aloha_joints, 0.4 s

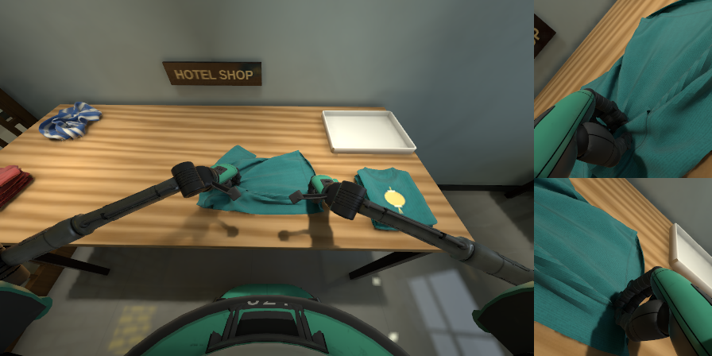R joints 26 53 -55 127 10 -73 67, 410 -150 815, 4 1 -100, 100 -2 4, 0, tips 17 47 121, 22 60 126, 4 57 124, -13 54 122, -28 56 109. L joints 36 52 -59 118 26 -56 42, 449 115 817, 5 -2 -100, -92 39 -5, 1, tips 17 -45 120, 21 -61 125, 4 -61 124, -13 -57 122, -27 -59 110. Torso joints 277. Base. Head 0 48. Camera 116 0 1323, 60 0 -80, 0 -100 0
[0.623, 0.907, -1.027, 2.064, 0.455, -0.982, 0.740, 0.01, 0.017, -0.045, 0.120, 0.021, -0.061, 0.125, 0.004, -0.061, 0.124, -0.013, -0.057, 0.122, -0.027, -0.059, 0.110, 0.446, 0.932, -0.953, 2.222, 0.182, -1.270, 1.176, 0.00, 0.017, 0.047, 0.121, 0.022, 0.060, 0.126, 0.004, 0.057, 0.124, -0.013, 0.054, 0.122, -0.028, 0.056, 0.109, 0.277, 0.000, 0.000, 0.000, 0.001, 0.839]

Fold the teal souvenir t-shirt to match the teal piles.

[0.635, 0.920, -1.008, 2.106, 0.475, -1.033, 0.756, 0.00, 0.018, -0.060, 0.113, 0.020, -0.047, 0.120, 0.004, -0.055, 0.122, -0.013, -0.057, 0.122, -0.027, -0.059, 0.110, 0.459, 0.943, -0.935, 2.252, 0.218, -1.302, 1.164, 0.00, 0.018, 0.064, 0.113, 0.020, 0.043, 0.120, 0.004, 0.051, 0.122, -0.013, 0.053, 0.122, -0.028, 0.055, 0.109, 0.277, 0.000, 0.000, 0.000, 0.000, 0.838]
